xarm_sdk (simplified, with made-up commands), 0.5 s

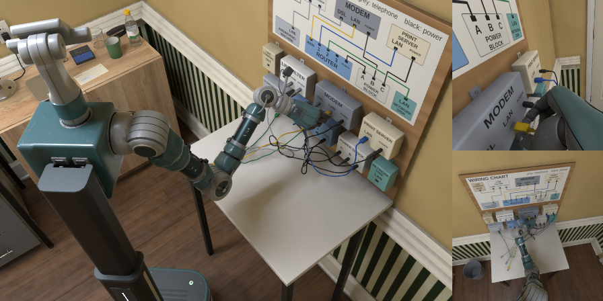R 368 -659 257, 45 -65 -61, -76 -64 12, 2, tips 15 34 124, 16 58 125, 6 44 64, -9 41 57, -21 41 51. Base. Camera -626 -486 1248, 64 11 -76, 8 -99 -8
arm.set_servo_cartesian([367.6, -659.2, 256.8, 168.9, -51.3, -41.4])
arm.set_gripper_position(18)
arm.move_thumb(15.1, 33.7, 123.9)
arm.move_index(15.8, 57.5, 125.2)
arm.move_middle(6.3, 44.0, 64.4)
arm.move_ring(-9.4, 40.6, 57.2)
arm.move_little(-21.5, 41.0, 51.3)
base.move(0.0, 0.0, 0.0)

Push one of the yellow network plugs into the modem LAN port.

arm.set_servo_cartesian([372.9, -662.4, 258.3, 168.8, -51.4, -41.2])
arm.set_gripper_position(0)
arm.move_thumb(19.1, 66.7, 108.9)
arm.move_index(23.0, 24.9, 107.5)
arm.move_middle(6.2, 44.9, 63.0)
arm.move_ring(-10.3, 42.5, 55.8)
arm.move_little(-21.2, 41.0, 51.1)
base.move(0.0, 0.1, 0.0)
